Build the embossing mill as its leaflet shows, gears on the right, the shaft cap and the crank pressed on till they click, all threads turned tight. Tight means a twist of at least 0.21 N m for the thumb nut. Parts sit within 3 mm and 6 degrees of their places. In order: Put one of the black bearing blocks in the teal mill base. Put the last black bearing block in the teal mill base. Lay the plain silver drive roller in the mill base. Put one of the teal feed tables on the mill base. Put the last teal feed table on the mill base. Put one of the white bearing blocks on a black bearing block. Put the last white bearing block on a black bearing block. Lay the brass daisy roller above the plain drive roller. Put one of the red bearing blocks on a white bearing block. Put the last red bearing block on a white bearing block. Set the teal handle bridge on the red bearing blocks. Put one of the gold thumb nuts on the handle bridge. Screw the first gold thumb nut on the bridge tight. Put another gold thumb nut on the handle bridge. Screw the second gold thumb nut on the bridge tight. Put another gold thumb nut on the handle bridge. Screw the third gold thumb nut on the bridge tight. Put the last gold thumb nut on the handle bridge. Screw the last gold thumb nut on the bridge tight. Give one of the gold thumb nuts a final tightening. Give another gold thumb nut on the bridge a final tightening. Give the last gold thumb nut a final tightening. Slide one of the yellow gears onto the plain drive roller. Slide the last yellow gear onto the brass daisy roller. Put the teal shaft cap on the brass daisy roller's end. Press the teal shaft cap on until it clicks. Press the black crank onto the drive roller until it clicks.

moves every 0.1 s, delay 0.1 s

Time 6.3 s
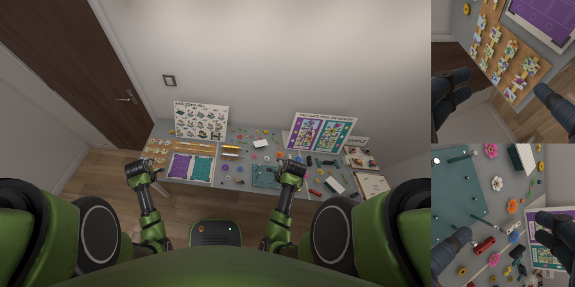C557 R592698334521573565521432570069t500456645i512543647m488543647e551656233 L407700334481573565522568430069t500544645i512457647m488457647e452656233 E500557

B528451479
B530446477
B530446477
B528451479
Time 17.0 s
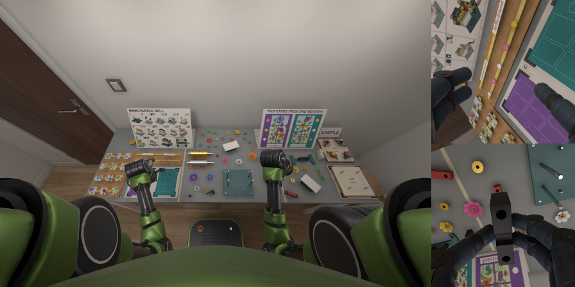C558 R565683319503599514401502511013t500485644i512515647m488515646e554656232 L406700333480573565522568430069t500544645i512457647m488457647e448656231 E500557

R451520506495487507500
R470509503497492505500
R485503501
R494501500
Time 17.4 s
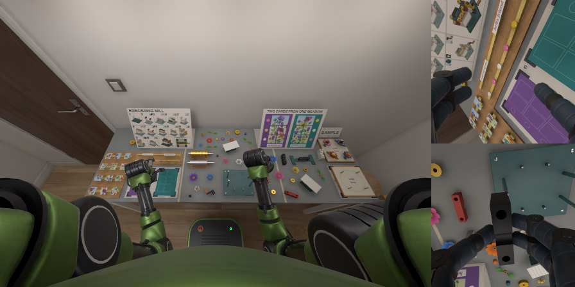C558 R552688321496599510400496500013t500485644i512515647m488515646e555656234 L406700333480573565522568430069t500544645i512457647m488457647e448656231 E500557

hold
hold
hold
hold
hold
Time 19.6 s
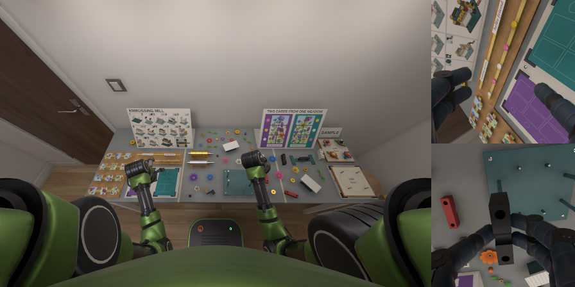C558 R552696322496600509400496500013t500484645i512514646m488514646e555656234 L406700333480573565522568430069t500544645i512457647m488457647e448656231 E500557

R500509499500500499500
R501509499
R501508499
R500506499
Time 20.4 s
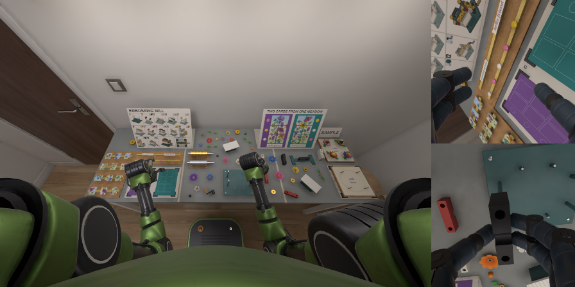C558 R552700322497600509400497500013t500484645i512514646m488514646e555656233 L406700333480573565522568430069t500544645i512457647m488457647e448656231 E500557

R500505499
R500511498
R500520498
R500526499
R500531499
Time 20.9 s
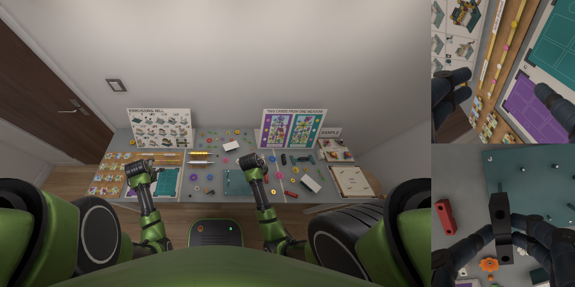C558 R552704322497600509400497500013t500484645i512514646m488514646e555656233 L406700333480573565522568430069t500544645i512457647m488457647e448656231 E500557

R500532499
R500533499
R500533499
R501531499
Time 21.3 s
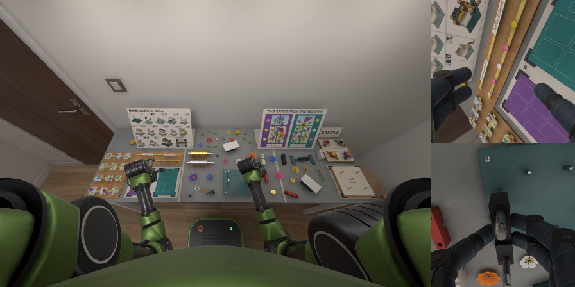C558 R552715322497600509400497501013t500484645i512514646m488514646e555656233 L406700333480573565522568430069t500544645i512457647m488457647e448656231 E500557

R501528499
R501521499
R500513499
R500506499
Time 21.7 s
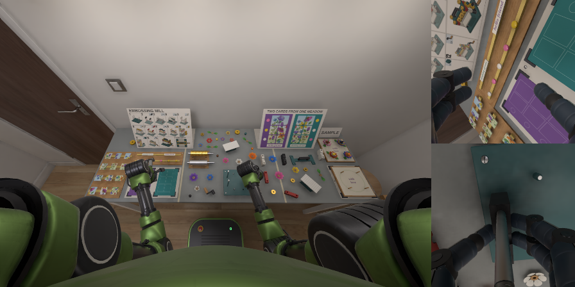C558 R552724322497600509400497501013t500484645i512514646m488514646e555656233 L406700333480573565522568430069t500544645i512457647m488457647e448656231 E500557

hold
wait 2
Rt500507498i500494498m500495499
Rt500499500i500499500m500499500
Rt500498500i500502500m500502500
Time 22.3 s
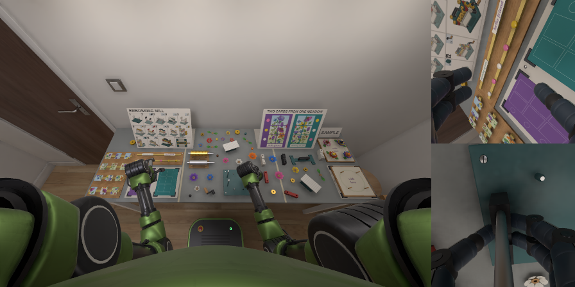C557 R552724322497600509400497501014t500484645i512515647m488515646e555656234 L406700333480573565522568430069t500544645i512457647m488457647e448656231 E500557

Rt500497500i500503500m500503500
Rt500497500i500504500m500504500
Rt500496500i500505500m500505500
hold
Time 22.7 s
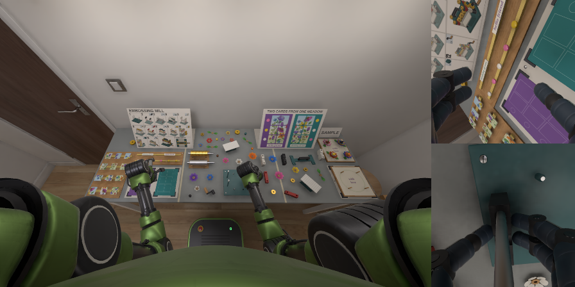C558 R552725322497600509400497501021t500480645i512518647m488518646e555656234 L406700333480573565522568430069t500544645i512457647m488457647e448656231 E500557

Ri500503500
hold
Rt500499500m500501500
R500498499
R500492499
R500481499
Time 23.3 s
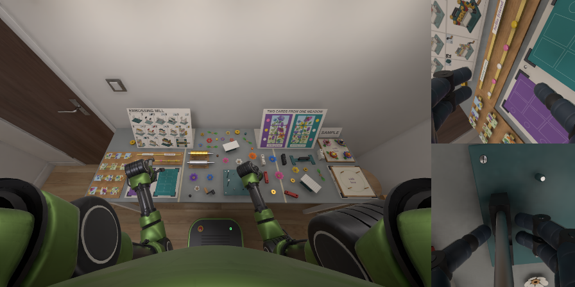C558 R552724322497600509400497501027t500477645i512521647m488521646e555656234 L406700333480573565522568430069t500544645i512457647m488457647e448656231 E500557

R500468498
R500458499
R500453499
R503446500502504500500
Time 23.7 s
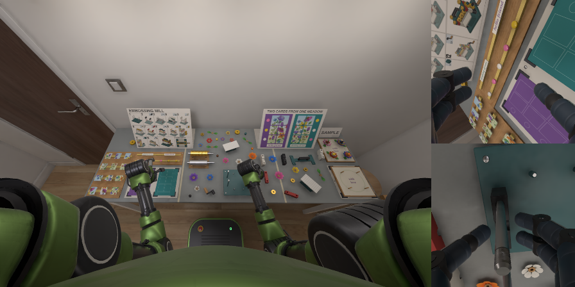C558 R552714322497600509400497501027t500477645i512521647m488521646e555656232 L406700333480573565522568430069t500544645i512457647m488457647e448656231 E500557

R507437502504509500500
R514441506509519500500t500496500i500505500m500505500
R521460510515530501500
R528481513521540504500t500496500m500504500
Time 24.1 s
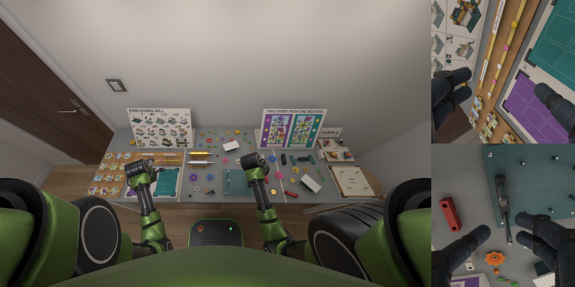C558 R555695323499599516401497513030t500476645i512523647m488523646e555656234 L406700333480573565522568430069t500544645i512457647m488457647e448656231 E500557

R533494515525546507500
R536499517528548510500
R537500518529547514500
R537501518528546517500
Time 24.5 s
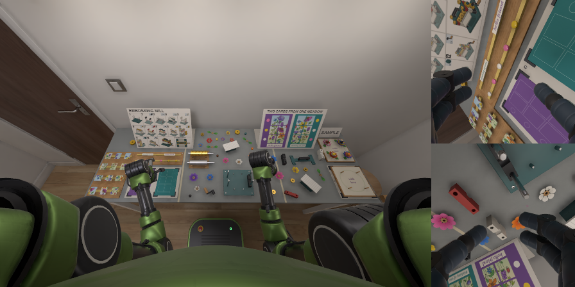C558 R565693329506591542420479556036t500473645i512526647m488526647e554656231 L406700333480573565522568430069t500544645i512457647m488457647e448656231 E500557

R537500518525545521500
R537500518522543525500
R538500519519541528500
R538500519517540530500
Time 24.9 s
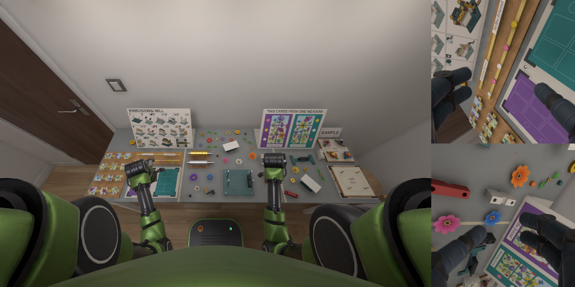C558 R579693337512577563471442576036t500473645i512526647m488526647e551656232 L406700333480573565522568430069t500544645i512457647m488457647e448656231 E500557

R538500519515539532500
R538499520515538533500
R537499519514536535500
R537499520512536536500
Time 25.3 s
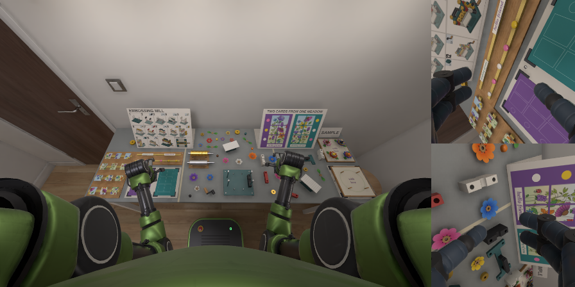C558 R590693343514571569521430568036t500473645i512526647m488526647e552657240 L406700333480573565522568430069t500544645i512457647m488457647e448656231 E500557

R537499520508535537500
R538500520504536538500
R538502520500536539500
R538514521497536539500
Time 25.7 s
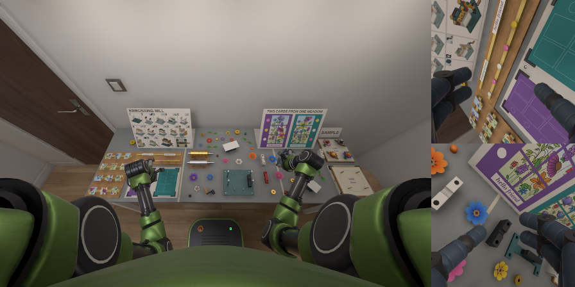C558 R602693350513570570572445542036t500473645i512526647m488526647e559656251 L406700333480573565522568430069t500544645i512457647m488457647e448656231 E500557

R537531521496537538500
R535547519496535535500
R530557516496532530500
R523552511497525522500
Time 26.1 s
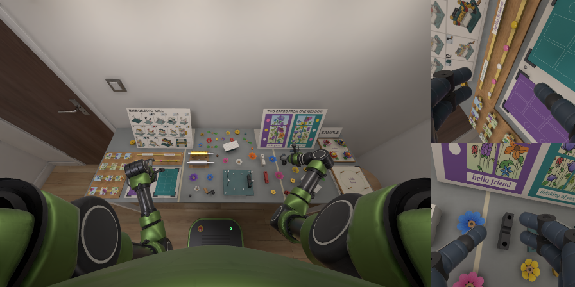C558 R614704357508578562598483508036t500473645i512526647m488526647e570653261 L406700333480573565521568430069t500544645i512457647m488457647e448656231 E500557

R514537506498516513500
R506520503499509506500
hold
hold
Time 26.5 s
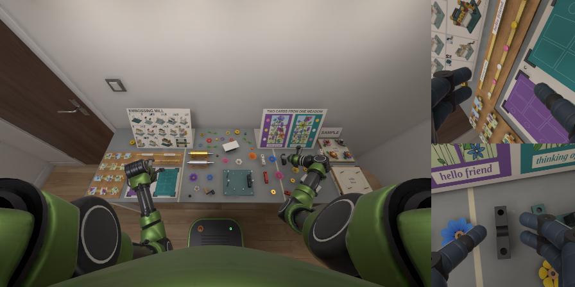C558 R619716359507581558599500489036t500473645i512526647m488526647e574651264 L405700333480573565521568430069t500544645i512457647m488457647e448656231 E500557

R500500499500500500500
hold
hold
R498502500500499500500
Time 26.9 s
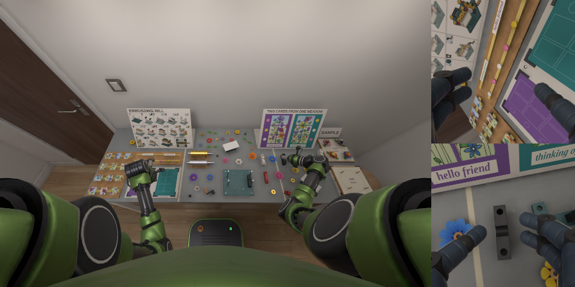C558 R619716360507581558599500489036t500473645i512526647m488526647e575651265 L406700333480573565521568430069t500544645i512457647m488457647e448656231 E500557

R497505501500498500500
R497512502
R498518501501498500500
R498522500
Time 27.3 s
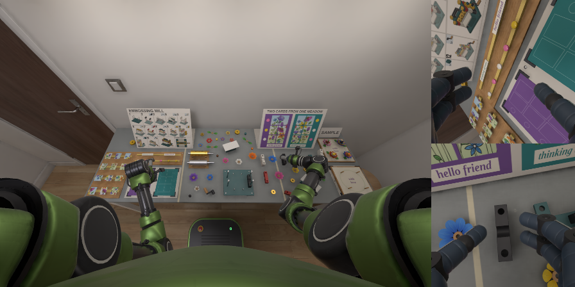C558 R619719360506581558600500490036t500473645i512526647m488526647e576651266 L406700333480573565521568430069t500544645i512457647m488457647e448656231 E500557

R499523499
R499518499
R500513499
hold
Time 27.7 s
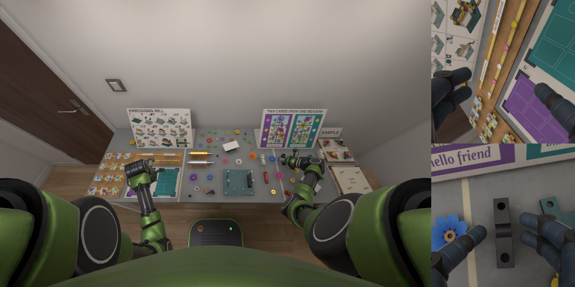C558 R618726360505581559600500491036t500473645i512526647m488526647e577650268 L405700333480573565521568430069t500544645i512457647m488457647e448656231 E500557

hold
hold
Rt500504500i500496500m500496500
Ri500495500m500495500
Rt500505500i500495500
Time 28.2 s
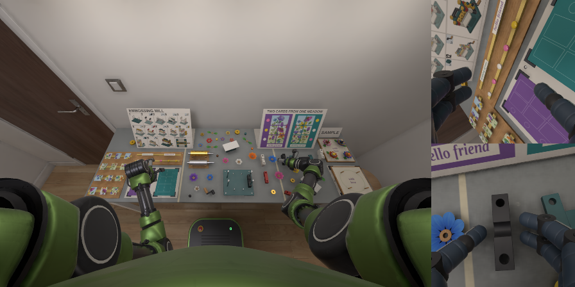C558 R619727360505581559600500491031t500475645i512524647m488524647e578649268 L406700333480573565521568430069t500544645i512457647m488457647e448656231 E500557

Rt500504500i500495500m500495500
Rt500504500i500495500m500495500
Rt500504500i500495500m500495500
Rt500504500i500495500m500495500
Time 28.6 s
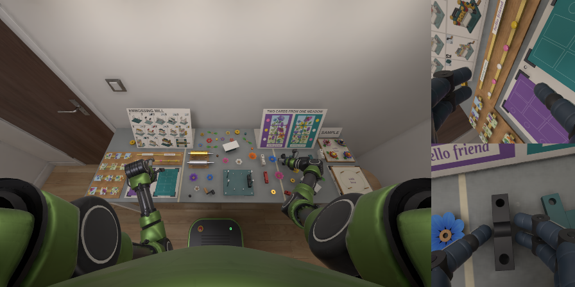C558 R619727360505581559600500491021t500480645i512518647m488518647e578649268 L405700333480573565521568430069t500544645i512457647m488457647e448656231 E500557

Rt500504500i500495500m500495500
Rt500504500i500495500m500495500
Rt500499500i500498500m500498500
Rt500505498i500496498m500496498
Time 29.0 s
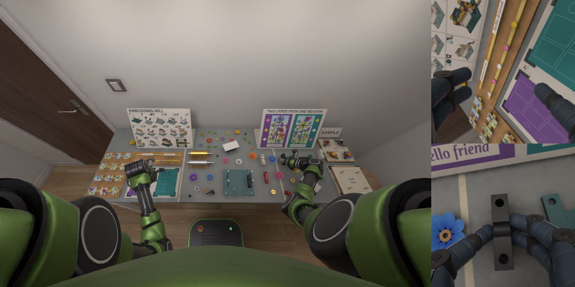C558 R619727360505581559600500491016t500482645i512514647m488514647e578649268 L405700333480573565521568430069t500544645i512457647m488457647e448656231 E500557

Rt500511495i500492496m500492496
Rt500516493i500489495m500490495
Rm500490496
Rt500513495
hold
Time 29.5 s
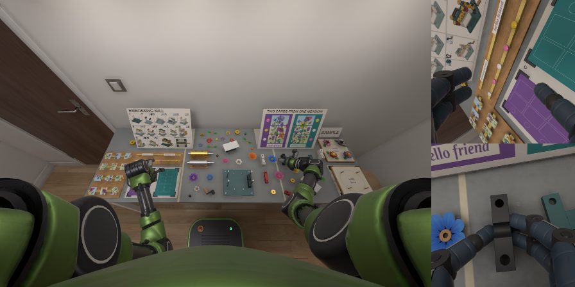C558 R618727360505581559600500491013t500484644i512514646m488514646e578649268 L405700333480573565521568430069t500544645i512457647m488457647e448656231 E500557

hold
hold
R499499500
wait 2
R498491499 L502500500499503503500t500495500i500505500m500505500
R496482499 L506500502497508506500
R488471501 L513499504493517513500t500495500i500505500m500505500
R478465503 L520499507489525519500t500495500i500505500m500505500
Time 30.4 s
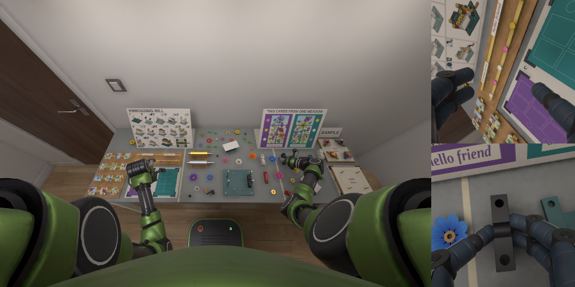C558 R617723360505581559600500491013t500484644i512514646m488514646e575651266 L407700334481574564512567427061t500539645i512461647m488461647e447656231 E500557

R464465505500499500500 L526499509486533524500i500503500m500503500
R453469506 L529499511485537526500t500487498i500510499m500510499
R444473507 L530499512485540527500t500496500i500503500m500503500
R441475507500499500500 L531500512485541526500t500488498i500510499m500510499
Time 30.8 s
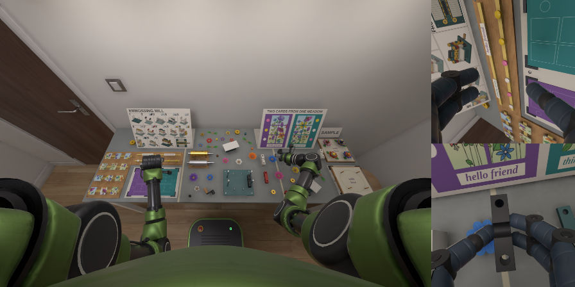C558 R602712363505581558600500492013t500484644i512514646m488514646e567654261 L418700338484580558457548423045t500530645i512468646m488468646e444656233 E500557

R438476502 L531501511485542526500t500505501i500498500m500498500
R437476496501498500500 L532503511486543525500
R436476487 L532506511487544524500
R435476480501498500500 L532509511487544523500
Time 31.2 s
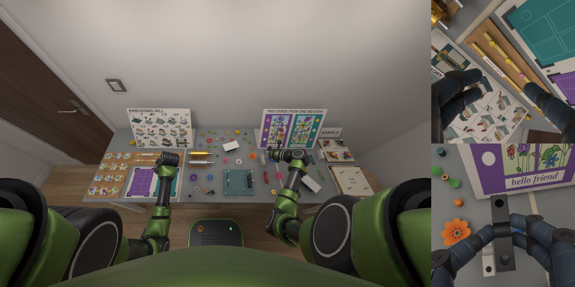C558 R584705363505581559600499493013t500484644i512514646m488514646e558656252 L427701341487584553419522445050t500534645i512467646m488467646e442656235 E500557

R435476475 L531510511487545523500
R435476473 L532511512488545522500
R434478471 L532511512489546521500
R433480467500498500500 L532512512489546520500
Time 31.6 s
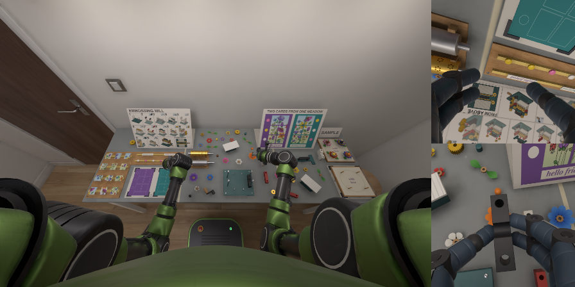C558 R562697355505581559600499494013t500484644i512514646m488514646e552656238 L438704345490588546401493492051t500535645i512467646m488467646e441656237 E500557

R432485459 L532511511489547519500
R432490452 L532511511490548518500
R431495445 L531511511491548517500
R432498442501498501500 L531511511491548516500
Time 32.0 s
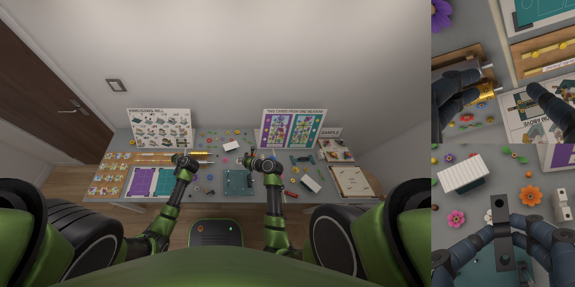C558 R540694340505581558600498495013t500484644i512514646m488514646e553654221 L449709349494592538414475545051t500535645i512467646m488467646e441656237 E500557

R436499443 L532511511491549515500
R444499449 L532511512492549514500
R459499463 L531511512493549513500
R474499476 L530511512494547511500
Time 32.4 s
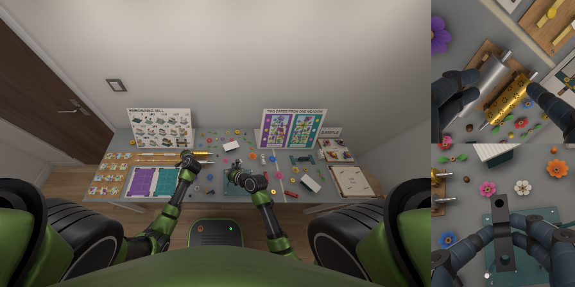C557 R520693324504581559600498496013t500484644i512514646m488514646e565650209 L459713353497595531457471585051t500535645i512467646m488467646e441656240 E500557

R487500488 L525509511495541509500
L520507509496533506500
L512504505498521503500
R499499499 L507503501499512501500
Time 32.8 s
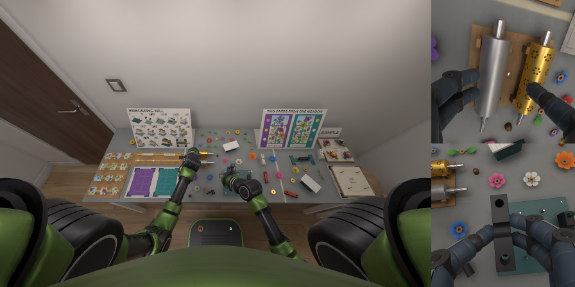C558 R517694321503581559600499496013t500484644i512514646m488514646e568649209 L467716356500596526497474596051t500535645i512467646m488467646e442657242 E500557

hold
L501500499
L500499499500500500500
hold
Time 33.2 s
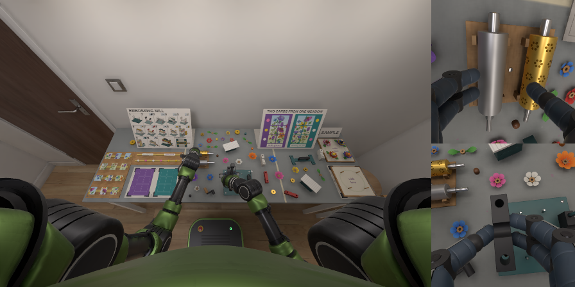C558 R517693321503581559600499497013t500484644i512514646m488514646e568649209 L467716356501597526501474597051t500535645i512467646m488467646e442657242 E500557

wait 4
R500500499
hold
hold
R500504499500500499500
R499508499
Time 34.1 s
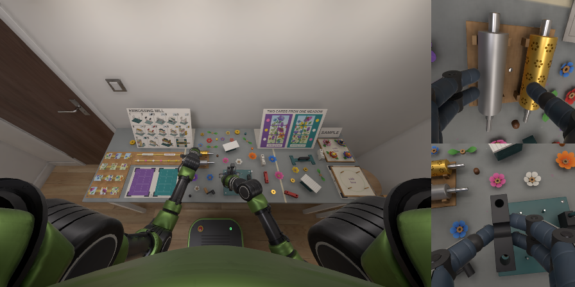C558 R517694321503581559600499497013t500484644i512514646m488514646e568649209 L467716356500597526501474597051t500535645i512467646m488467646e442657242 E500557

R499510499
R499511499500500499500
R500510499
R500510499
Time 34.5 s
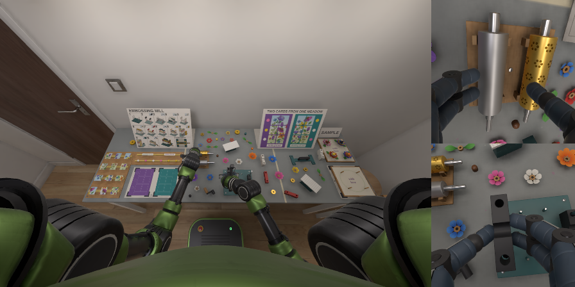C558 R517698321504581559600497497013t500484644i512514646m488514646e568649209 L467716356500597526501474597051t500535645i512467646m488467646e442657242 E500557

R500508499
R500506499
R500505499
R500504499500500500500
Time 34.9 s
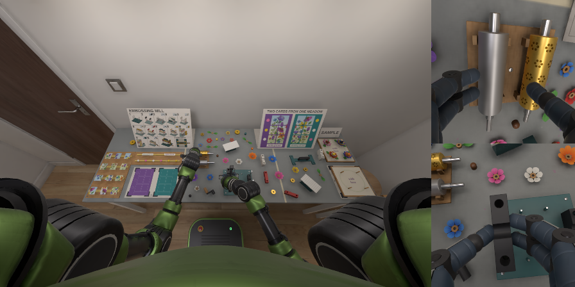C557 R517699321504580559600497497013t500484644i512514646m488514646e569649210 L467716356500597526501474597051t500535645i512467646m488467646e442657243 E500557

hold
hold
hold
hold
hold
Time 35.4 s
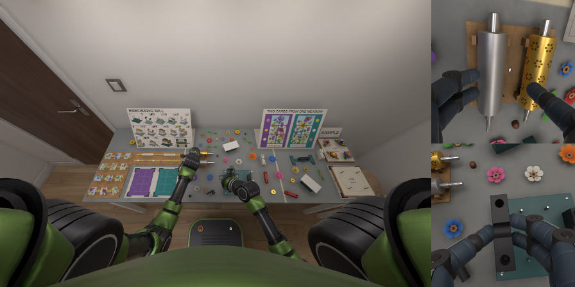C558 R517700321504581559600497497013t500484644i512514646m488514646e569649209 L467716356500597526501474597051t500535645i512467646m488467646e442657242 E500557

R500505499
R499511500499500500500
R499520500
R500526500
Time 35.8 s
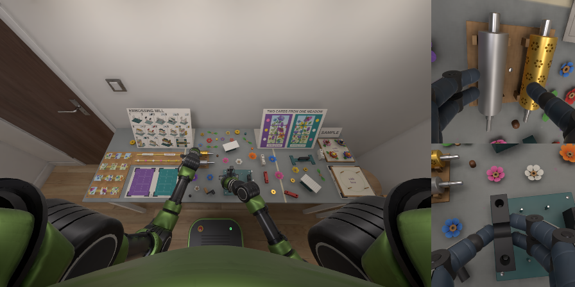C558 R517702321504581559600497497013t500484644i512514646m488514646e568649210 L467716356500597526501474597051t500535645i512467646m488467646e442657243 E500557

R500531499
R500532499
R499533499
R500532499t500511496i500489496m500489496
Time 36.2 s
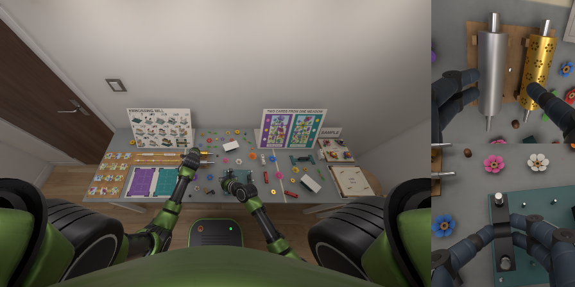C558 R517712321504581558600497497013t500484644i512514646m488514646e567650211 L467716356500597526501474597051t500535645i512467646m488467646e442657242 E500557

R500531498
R500528498
R500521499
R500513499
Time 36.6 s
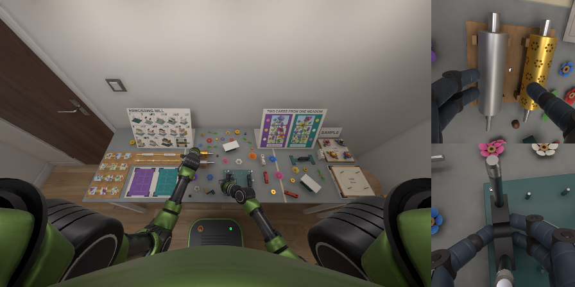C558 R517723321504581558600497497013t500484644i512514646m488514646e566651213 L467716356500597526501474597051t500535645i512467646m488467646e442657242 E500557

R500506499
hold
hold
hold
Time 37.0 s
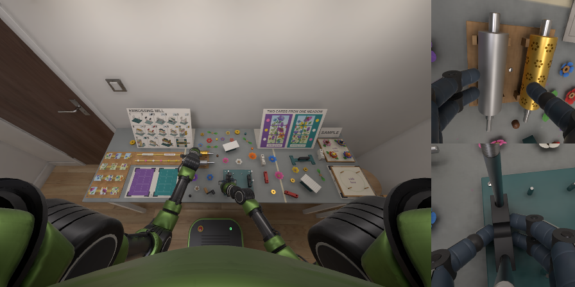C557 R517725321504581559600498497013t500484644i512514646m488514646e566651214 L467716356500597526501474597051t500535645i512467646m488467646e442657243 E500557

R500502499t500506498i500494498m500494498 L501502494
Rt500499500i500499500m500499500 L502506489
Rt500498500i500502500m500502500 L503512489500499500500
Rt500497500i500503500m500503500 L502518493
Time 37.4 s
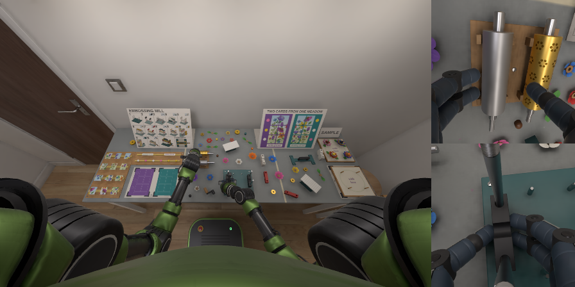C557 R517725321504581558600497497016t500482644i512515646m488515646e566651214 L468718354500597526501474597051t500535645i512467646m488467646e442657241 E500557

Rt500497500i500504500m500504500 L502522499
L501523503
Ri500504500m500504500 L500519504
R500498499i500503500 L500513503
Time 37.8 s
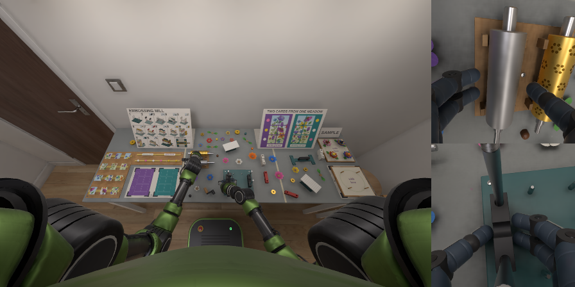C558 R517725321504581558600497497023t500479644i512519646m488519646e566651214 L468725354500597526500474597051t500535645i512467646m488467646e442657242 E500557

R500493499t500498501 L500507501
R500486499i500502500
R500474499m500501500
R500463499
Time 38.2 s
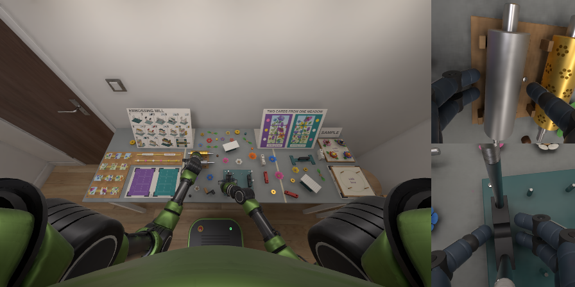C558 R517720321504581558600498497026t500478645i512521646m488521646e567651213 L468727355500597526500474597051t500535645i512467646m488467646e443657243 E500557

R499455499
R499453499
R500456499
R500462499
